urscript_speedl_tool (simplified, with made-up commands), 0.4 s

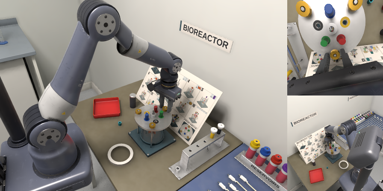R 110 613 724, -1 100 0, -71 -1 70, 32. Base. Camera 772, 1 60 80, 100 -2 0

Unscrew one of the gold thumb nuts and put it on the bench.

speedl(in_tool([-0.001, -0.001, 0.002, 0.00, 0.00, 0.01]), a=5)
rq_move(254)
set_base([0.000, 0.000, 0.000])
